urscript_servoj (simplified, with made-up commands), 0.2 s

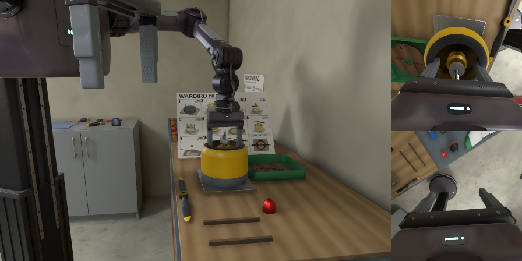R joints -22 135 25 119 -64 33 145, 417 -293 370, 0 0 -100, 0 -100 0, 110. L joints 96 54 -124 106 -61 -4 75, 423 269 129, 0 0 -100, -91 -42 0, 82. Torso joints 902. Base. Camera 592 -578 374, -29 93 -21, 95 30 -1
right: servoj([-0.3912, 2.3547, 0.4374, 2.0720, -1.1111, 0.5707, 2.5380])
right: rq_move(0)
left: servoj([1.6726, 0.9449, -2.1625, 1.8491, -1.0614, -0.0720, 1.3007])
left: rq_move(64)
set_torso([0.902])
set_base([0.000, 0.000, 0.0000])

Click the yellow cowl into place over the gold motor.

right: servoj([-0.3967, 2.3628, 0.4416, 2.0612, -1.1107, 0.5783, 2.5361])
left: servoj([1.6525, 0.9345, -2.1700, 1.8342, -1.0396, -0.0828, 1.2963])
left: rq_move(32)
set_torso([0.901])
set_base([0.000, 0.000, -0.0007])
